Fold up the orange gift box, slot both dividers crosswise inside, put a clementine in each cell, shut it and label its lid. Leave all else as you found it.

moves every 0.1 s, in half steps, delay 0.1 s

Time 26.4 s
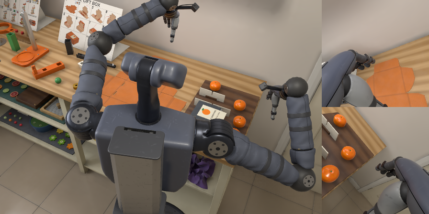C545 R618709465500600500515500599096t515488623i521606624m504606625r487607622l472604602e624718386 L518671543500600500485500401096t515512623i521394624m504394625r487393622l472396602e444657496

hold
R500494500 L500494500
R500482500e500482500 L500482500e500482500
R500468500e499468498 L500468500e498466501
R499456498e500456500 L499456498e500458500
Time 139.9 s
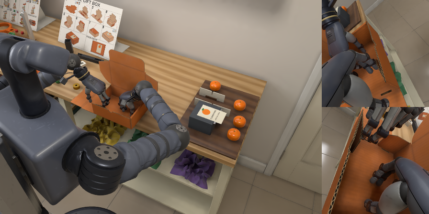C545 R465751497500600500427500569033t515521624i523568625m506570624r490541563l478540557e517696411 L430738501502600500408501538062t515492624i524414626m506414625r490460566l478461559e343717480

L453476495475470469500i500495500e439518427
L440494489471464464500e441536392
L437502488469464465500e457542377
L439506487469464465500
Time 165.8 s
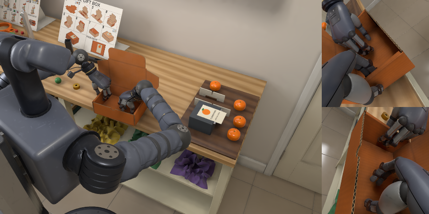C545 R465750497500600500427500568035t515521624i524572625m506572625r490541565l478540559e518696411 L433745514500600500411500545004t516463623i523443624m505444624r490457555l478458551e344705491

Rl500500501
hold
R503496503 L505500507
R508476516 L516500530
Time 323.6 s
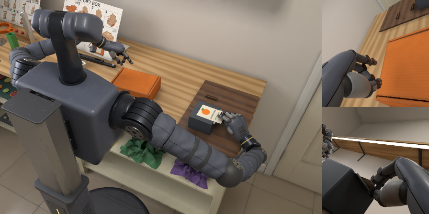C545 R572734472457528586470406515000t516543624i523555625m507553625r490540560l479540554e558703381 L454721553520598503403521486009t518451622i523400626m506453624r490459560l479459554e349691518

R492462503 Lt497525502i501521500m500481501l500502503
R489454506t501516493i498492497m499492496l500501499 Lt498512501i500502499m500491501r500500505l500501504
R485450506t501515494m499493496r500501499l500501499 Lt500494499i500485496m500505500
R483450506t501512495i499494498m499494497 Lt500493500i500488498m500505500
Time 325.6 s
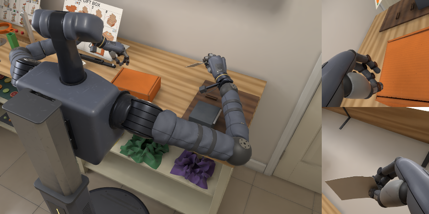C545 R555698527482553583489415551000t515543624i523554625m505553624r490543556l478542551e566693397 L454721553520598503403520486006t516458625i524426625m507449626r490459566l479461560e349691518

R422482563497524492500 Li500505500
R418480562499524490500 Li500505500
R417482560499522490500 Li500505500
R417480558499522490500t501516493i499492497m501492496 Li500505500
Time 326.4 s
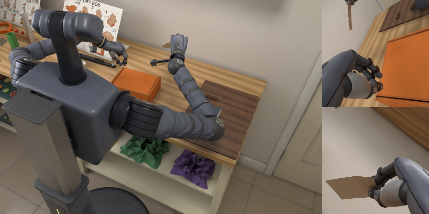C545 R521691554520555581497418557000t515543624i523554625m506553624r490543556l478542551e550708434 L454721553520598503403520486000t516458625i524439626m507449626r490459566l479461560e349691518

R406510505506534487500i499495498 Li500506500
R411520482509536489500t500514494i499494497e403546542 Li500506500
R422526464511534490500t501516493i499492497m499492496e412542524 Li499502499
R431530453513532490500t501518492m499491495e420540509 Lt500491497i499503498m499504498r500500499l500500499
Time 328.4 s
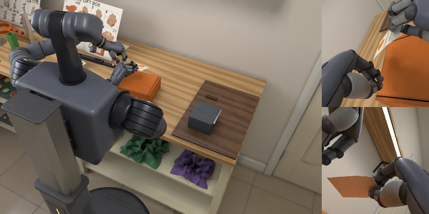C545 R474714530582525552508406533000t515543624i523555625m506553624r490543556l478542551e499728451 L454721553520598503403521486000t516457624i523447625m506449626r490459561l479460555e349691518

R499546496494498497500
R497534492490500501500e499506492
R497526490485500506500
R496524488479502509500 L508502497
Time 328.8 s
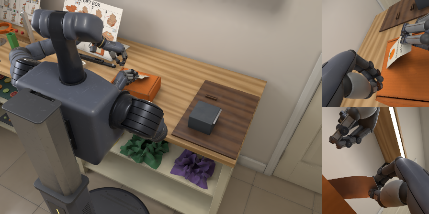C545 R474725529581525552504408538000t515543624i523555625m506553624r490543556l478542551e500730447 L454721553520598503403520486000t516457624i523447625m506449626r490459561l479460555e349691518

R496524488475502509500 L543512488
R497522492475502507500 L580522479
R499516496484502504500 L597528475
L593532475500498500500
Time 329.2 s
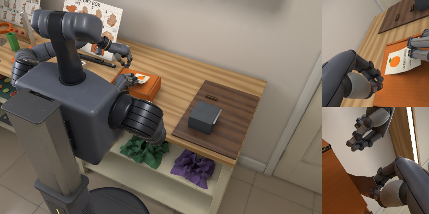C545 R473730526580539545510416554000t515543624i523555625m506553624r490543556l478542551e498732445 L463724550520598503403521486000t516457624i523447625m506449626r490459561l479460555e356694521

L566530479
L535528487
L517528492
L513526494
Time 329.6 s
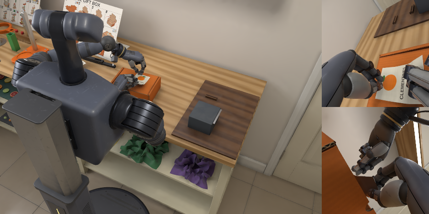C545 R473731526580541544511417555000t515543624i523555625m506553624r490543556l478542551e498732445 L478731546520598503403520485000t516457624i523447625m506449626r490459561l479460555e369700523

L510516497
Lt500493498i500503499m500504498
Lt501485494i499507497m499508496l500499499
Ri500494498 Lt502479491i498510496m499511494r500499498l500499498
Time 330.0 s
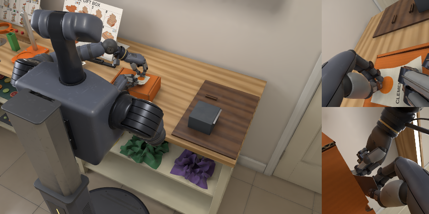C545 R473731526580540544511417555000t515543624i523555625m506553624r490543556l478542551e498732445 L480733545521598503403521485000t515456624i523447625m506449626r490459561l479460555e370701522

Rt500509497i500496499m499495498 Lr500499497l500499498
Rt500503499i500499499m500498499 Lt502482491i498508496m499509494l500499498
Rt500499500i499501500m500501500 Lt502483491r500499498l500499498
Rt500498500i499502500m500502500 L500508500m499508495r500499498
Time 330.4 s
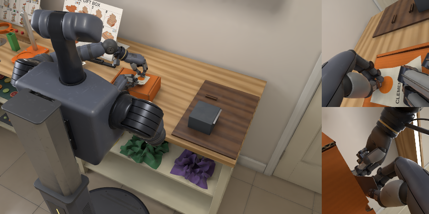C545 R473731526580540544511417555000t515543624i524555625m506553625r490543556l478542551e498732445 L480733545520598503403521485000t516453623i524447625m505450625r490458558l478459553e370701522

Rt500497500i500503500m500503500 Li497509497
Rt500496500i500505500m500504500 Lm501505498l500500499
Rt500491500m500506500r500498503l500498504 L498504500
Rt500490500r500498506l500499503 Lt502486494i497510496m502505498
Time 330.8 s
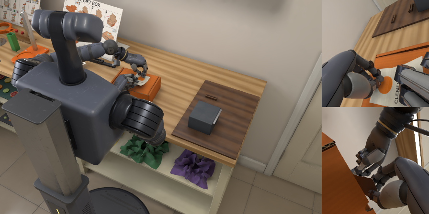C545 R473731526580540544511417555003t515539624i523558625m506556625r490543556l478542551e498732444 L480734545521598503403521485000t515450622i524446625m504454622r490457556l478458551e371702522

Rt499491500r500500505l501498505 Lm501505497
Rt498494500i501501500r500500502l501499503
Rr500500502
Rr500500502l500500502
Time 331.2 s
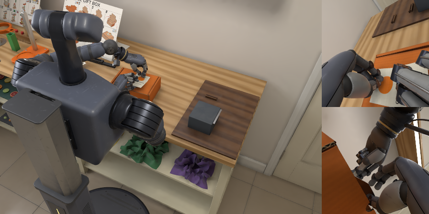C545 R473731526580540544511417555016t517530624i523561625m506561625r490542562l478539556e498732445 L480734545521598503403521485000t516450622i524446625m505454623r490457556l478458551e370701522

Rt497498501m500501501r500500502
Rt497499501r500500502
Rl501500502
R502500498t497500500
R499498492t497500500r500499501
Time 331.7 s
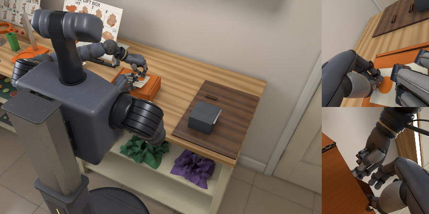C545 R473731526580540544511417555017t516530625i524562625m506562626r490541564l478539558e498732445 L480734545521598503403521485000t516450622i524445625m505454623r490457556l478458551e370702522

R496500484t497500500
R491500479t497500500r500499501
R491498477t498500500
R493498481t501501500
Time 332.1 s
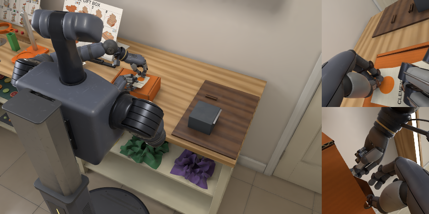C545 R472731523580540544511417555016t513531624i524562625m506562626r490540566l479539559e498733443 L480734545521598503403521485000t516450622i524445625m505454623r490457556l478458551e370702522

R494500483
R492500483
R494500483t501501500
R497500490e502498500
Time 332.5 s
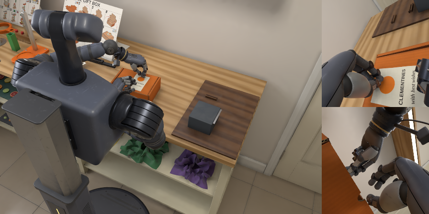C545 R470731519580540544511417555015t514531625i524562625m506562626r490540566l479539559e498734441 L480734545521598503403521485000t516450622i524445625m505454623r490457556l478458551e370702522

Re503496504
hold
hold
R488512471e488518469
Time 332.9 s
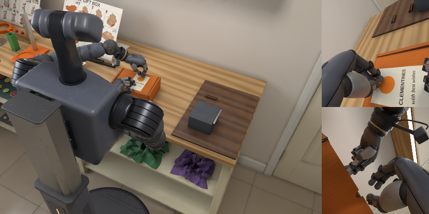C545 R470731518580540544511417555015t515532624i524562625m506562626r490540566l479539559e498734441 L480734545521598503403521485000t516450622i524445625m505454623r490457556l478458551e370701522

R479526446e481528448
R482552458e476528445
R492572483e473522453
R501556506
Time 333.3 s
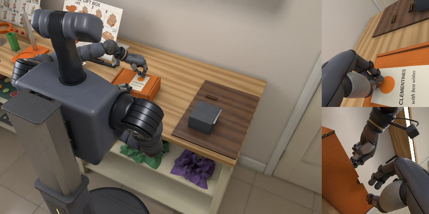C545 R467737510580540544511417555015t515532624i524562625m506562626r490540566l479539559e494738433 L480734545521598503403521485000t516450622i524445626m505454623r490457556l478458551e370701522

R507526519
R506508515
R503504506
hold
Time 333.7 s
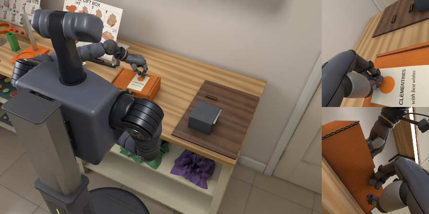C545 R467745512580540544511417555014t515532624i524561625m506562626r490540566l479539559e492739431 L480734545521598503403521485000t516450622i524445626m505454623r490457556l478458551e370701522

Ri500501501
hold
L497504496
Ri500502501 L495504491
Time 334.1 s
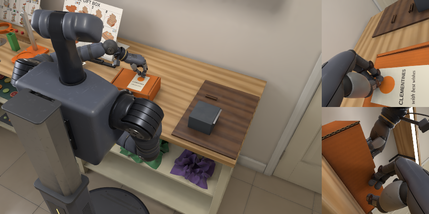C545 R467745512580540544511417555014t515532625i524560625m506562626r490540566l479539559e492739431 L480734545521598503403521485000t516450622i524445626m505454623r490457556l478458551e370702522

L492504485
Ri500503501 L492504483
Ri501503501 L491504481
Ri501504501 L491504477
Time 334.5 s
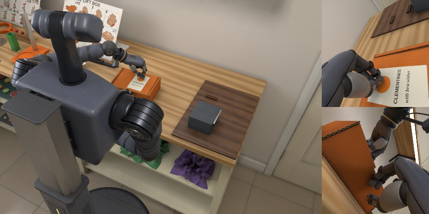C545 R467745512580540544511417555014t515532625i523560625m506562626r490540566l479539559e492739431 L479734542521598503403521485000t516450622i524445626m505454623r490457556l478458551e369702521

L491504477
L489504477
L489504477
Ri501505501 L489504477
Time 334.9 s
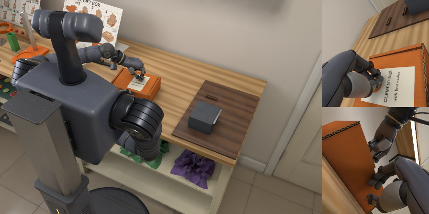C545 R467745512580540544511417555014t515532625i523560625m506562626r490540566l479539559e492739431 L477734538521598503403521485000t516450622i524445626m505454623r490457556l478458551e366703520

L491504477
L491504477
L491504477e486496498
Ri501505501 L489504477
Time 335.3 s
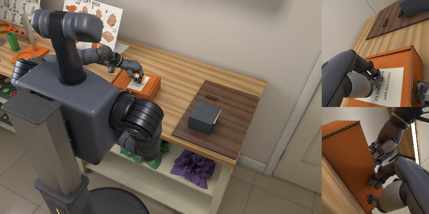C545 R467745512580540544511417555014t515532625i524561625m506562626r490540566l479539559e492739431 L475734533521598503403521485000t516450622i524445626m505454623r490457556l478458551e364703519

L489504477
L491504477
Ri501506501 L491504475
L489504475
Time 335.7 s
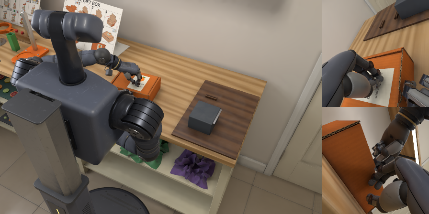C545 R467745512580540544511417555014t515532625i524561625m506562626r490540566l479539559e492740430 L473734528521598503403521485000t516450622i524445626m505454623r490457556l478458551e361703518

L492502483
L495502493t501489495i498510496m501504498
Lt501488494
Lt501486494i498511496m500505498
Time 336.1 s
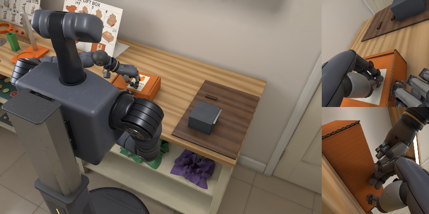C545 R467745512580540544511417555015t515532625i524562625m506562626r490540566l479539559e492740431 L472735524521598503403521485000t516450622i524445626m505454623r490457556l478458551e359703517

Lt500485493m499505497
hold
Ri500504501
hold
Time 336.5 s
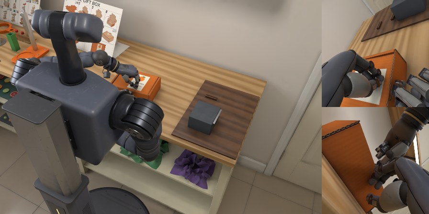C545 R467745512580540544511417555015t515532625i524562625m506562626r490540566l479539559e492740431 L472735524520598503403521485000t517450622i525446626m506454623r490457556l478458551e359703517

Ri500503501
Ri501503501
hold
hold
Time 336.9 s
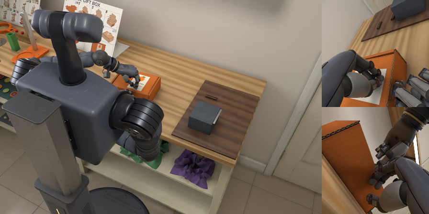C545 R467745512580540544511417555015t515532625i524562625m506562626r490540566l479539559e492740431 L472735524520598503403521485000t517450622i525446626m506454623r490457556l478458551e359703517

hold
hold
hold
R519470473t500495500i500508501m500504500e520508471 L491466507t501487494i497510496
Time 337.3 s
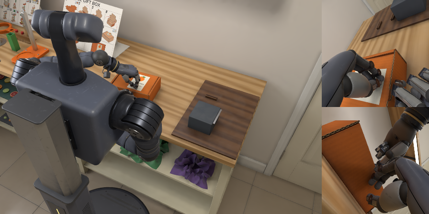C545 R467745512580540544511417555015t515532625i524562625m506562626r490540566l479539559e492740431 L472735524520598503403521485000t517450622i525446626m506454623r490457556l478458551e359703517

R539442448t500487500i501518500m500513500e531518433 L478434517t500498498i498502498m500496500r500501502l501500501
R563436447t500487500i500512499e544516425 L456438532t499518502i500489500m501485502r500501504l501502506
R579438457i499505499 L436460545t499528503i499486500m501473503r500502505
R584440466i499499500 L427472554t498528503i500484500m501476503
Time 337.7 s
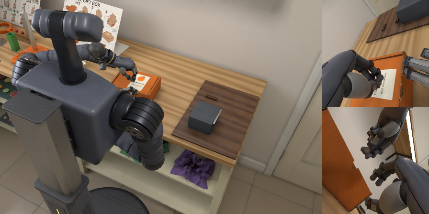C545 R475735504580541544512418555038t515522625i524577626m506573626r490540566l479539559e498742420 L466725528520598503403520485000t517451621i525442625m506451622r490458558l478459553e355697518

R586440468i500498500 L427474558t498518501i499488500m500485501r500500502l500500502
R586440466 L427474556r500500502l500500502
R580444467e569482472 L427474554t500503500
R548466481e544486486 L427474554r500500502
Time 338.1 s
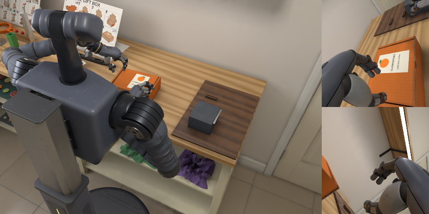C545 R494722496580541544511418556042t515518625i524575625m506575626r490540566l479539559e514740411 L450719540521598503403521485040t515481625i524425626m507425625r490459562l478460558e341688514

R514490496 L432476552r500500502l501500501
L458488532
L485498510r500501501
Lr500501501l500501501
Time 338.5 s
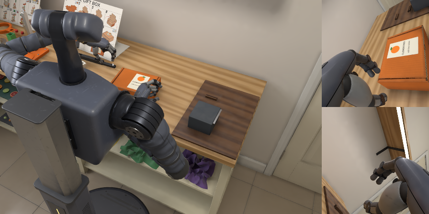C545 R500717494580540544511417555042t515518625i524575625m506575626r490540566l479539559e520738409 L437714550521598503403521485041t515481625i524425626m507425625r490459565l479460559e334682510

R502500498
hold
hold
hold
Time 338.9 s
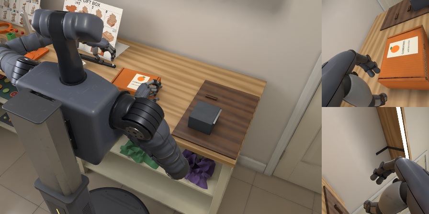C545 R500717494580540544511417555042t515518625i524575625m506575626r490540566l479539559e520738409 L437714550520598503403521485041t515481625i524425626m507425625r490460566l479461560e334682510

hold
hold
hold
hold
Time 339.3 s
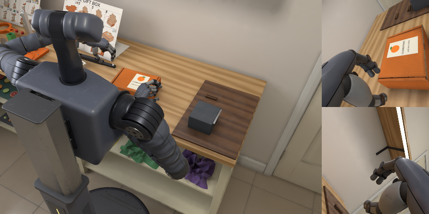C545 R500717494580540544511417555042t515518625i524575625m506575626r490540566l479539559e520738409 L437714550520598503403521485041t515481625i524425626m507425625r490460566l479461560e334682510

hold
hold
hold
hold
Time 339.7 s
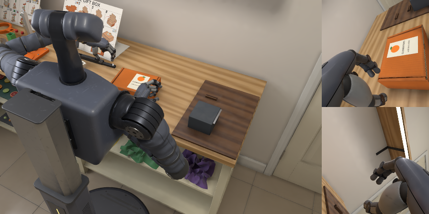C545 R500717494580540544511417555042t515518625i524575625m506575626r490540566l479539559e520738409 L437714550520598503403521485041t515481625i524425626m507425625r490460566l479461560e334682510

hold
hold
hold
hold
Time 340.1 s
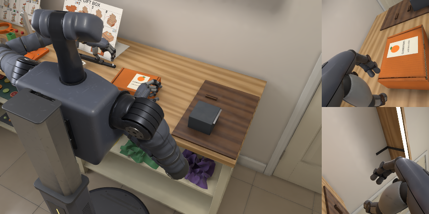C545 R500717494580540544511417555042t515518625i524575625m506575626r490540566l479539559e520738409 L437714550520598503403521485041t515481625i524425626m507425625r490460566l479461560e334682510

done
